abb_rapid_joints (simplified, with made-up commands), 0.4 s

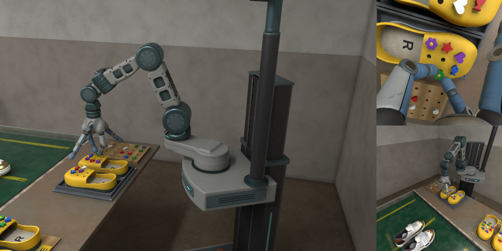R joints 48 -29 15 114 0 51 40, 501 -235 76, -1 0 -100, 52 -85 -1, 16, tips 0 -18 157, 120 0 141, 0 18 157, -120 0 142. Torso joints 536. Base. Camera 451 1114 722, -24 -90 -37, -97 25 2
MoveAbsJ [47.7,-29.0,15.5,113.6,0.1,51.4,39.7], v10, fine, tool0;
g_MoveTo 16.1;
Set_thumb [0.0,-17.6,156.8];
Set_index [120.5,0.0,141.4];
Set_middle [0.0,17.5,157.0];
Set_ring [-119.9,0.0,141.9];
Set_torso [536.4];
Set_base [0.0,0.0,0.0];

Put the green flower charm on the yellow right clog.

MoveAbsJ [47.8,-28.7,15.9,113.3,-0.1,51.2,39.5], v10, fine, tool0;
g_MoveTo 13.5;
Set_thumb [0.0,-16.6,156.3];
Set_index [121.3,0.0,140.9];
Set_middle [0.0,16.0,156.3];
Set_ring [-120.0,0.0,141.5];
